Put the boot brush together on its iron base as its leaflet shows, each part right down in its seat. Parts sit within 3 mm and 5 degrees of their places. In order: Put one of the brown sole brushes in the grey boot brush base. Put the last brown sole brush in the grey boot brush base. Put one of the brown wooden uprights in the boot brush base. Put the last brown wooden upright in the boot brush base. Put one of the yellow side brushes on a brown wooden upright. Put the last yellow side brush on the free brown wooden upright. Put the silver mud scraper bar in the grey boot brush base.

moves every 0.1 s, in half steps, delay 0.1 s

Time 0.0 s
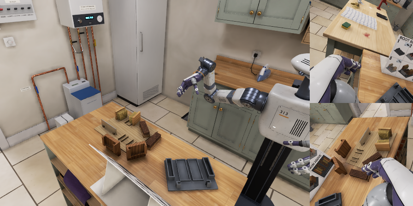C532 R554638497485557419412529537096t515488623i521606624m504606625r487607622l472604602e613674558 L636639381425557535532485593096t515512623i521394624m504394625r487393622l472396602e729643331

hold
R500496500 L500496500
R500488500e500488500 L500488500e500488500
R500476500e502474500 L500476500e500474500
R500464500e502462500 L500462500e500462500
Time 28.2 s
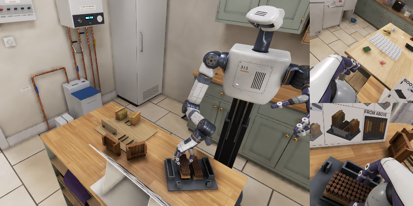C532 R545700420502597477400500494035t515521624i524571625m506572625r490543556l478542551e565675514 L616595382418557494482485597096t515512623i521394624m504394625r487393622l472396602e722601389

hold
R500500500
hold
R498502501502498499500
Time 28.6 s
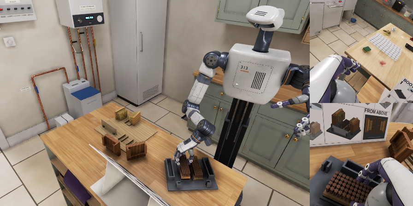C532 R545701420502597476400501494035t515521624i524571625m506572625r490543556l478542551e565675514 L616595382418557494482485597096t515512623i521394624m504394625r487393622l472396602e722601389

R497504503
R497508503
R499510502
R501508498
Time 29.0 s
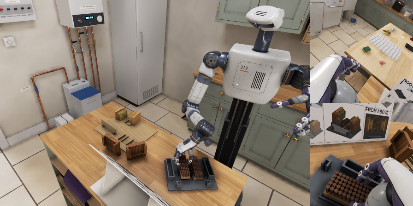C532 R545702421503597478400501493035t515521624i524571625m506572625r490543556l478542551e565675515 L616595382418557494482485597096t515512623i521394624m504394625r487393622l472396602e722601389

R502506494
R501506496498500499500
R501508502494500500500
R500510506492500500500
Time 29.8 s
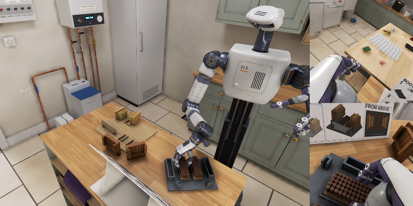C532 R545705421503596472400501493035t515521624i524571625m506572625r490543556l478542551e566676518 L616595382418557494482485597096t515512623i521394624m504394625r487393622l472396602e722601389

R500514500
R498500499
R500500500
hold
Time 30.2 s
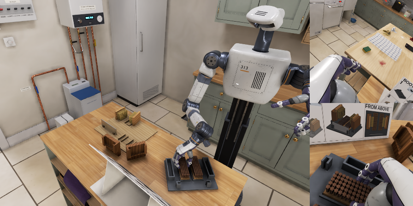C532 R545705421502596472400501493035t515521624i524571625m506571625r490543556l478542551e566676518 L616595382418557494482485597096t515512623i521394624m504394625r487393622l472396602e722601389

hold
hold
hold
R500500500t502521495i498489498m500490497
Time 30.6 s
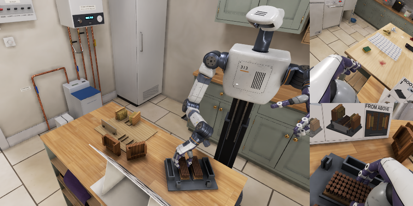C532 R545705421503596472400501493035t515521624i524571625m506571625r490543556l478542551e566676518 L616595382418557494482485597096t515512623i521394624m504394625r487393622l472396602e722601389

Rt501508499i499496499m500496499
R500498500t500499500i500501500m500501500
R500494500t500497500i501503500m500503500
R500476500t500496500i501505500m500505500
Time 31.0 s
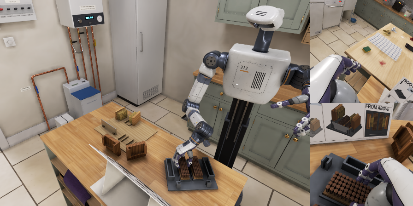C532 R545705421503596472400501493039t515519624i524573625m506573625r490543556l478542551e566676518 L616595382418557494482485597096t515512623i521394624m504394625r487393622l472396602e722601389

R498456501500502500500t500492500i500509500m500510500r500499502l500500502
R482434505500506500500m500507500r500498506l501498505
R461424513500514500500t500496500i499504500r500498504l500498503
R434436524499532502500r500498507l501498505e479492479
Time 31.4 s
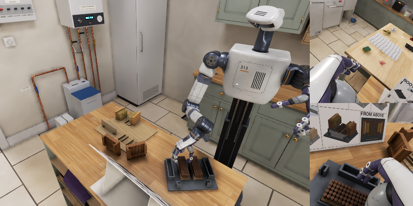C532 R543695421502596472400501496054t515512624i524581625m506581625r490542559l478541554e566675516 L616595382418557494482485597096t515512623i521394624m504394625r487393622l472396602e722601389

R415462533498550506500t500501500l500500503e483492478
R406478535498560506500r500499505
R407482533499562504500l500500502
R409482531497562503500
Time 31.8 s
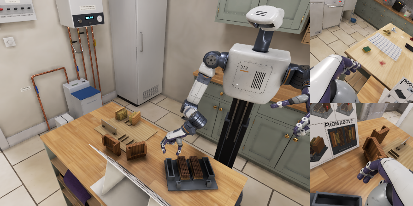C532 R525687428490596472405499530054t515512624i523581625m506581625r490540565l478540558e563674511 L616595382418557494482485597096t515512623i521394624m504394625r487393622l472396602e722601389

R407484533496564501500
R406484535496564501500e480482454
R406482535496564501500l501499501e472478452
R407482533495562503500
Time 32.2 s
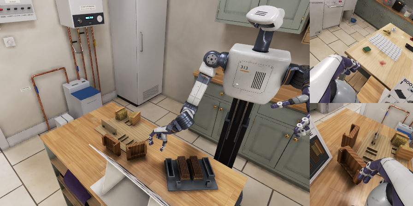C532 R506684435478595476427500568053t515512624i523581625m506581625r490540566l478540559e561672503 L616595382418557494482485597096t515512623i521394624m504394625r487393622l472396602e722601389

R407484533497560503500e480472442
R409486531499552504500
R416492529501538504500
R437508523501522504500
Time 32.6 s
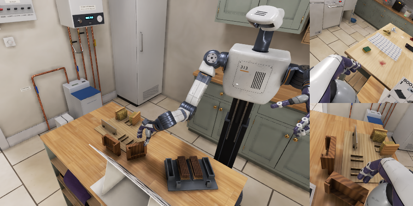C532 R487681442469594485458501591053t515512624i523581625m506581625r490540566l479539560e555666492 L616595382418557494482485597096t515512623i521394624m504394625r487393622l472396602e722601389

R465524513
R488522505
hold
R500500500
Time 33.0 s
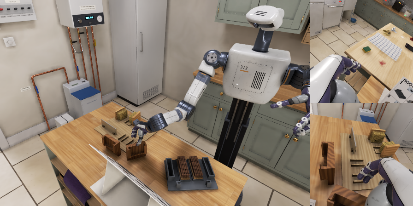C532 R480684444467593487464500593053t515512624i523581625m506581625r490540566l479539560e552664491 L616595382418557494482485597096t515512623i521394624m504394625r487393622l472396602e722601389

hold
hold
R500514500t500505500i500495500m500495500
R498528499
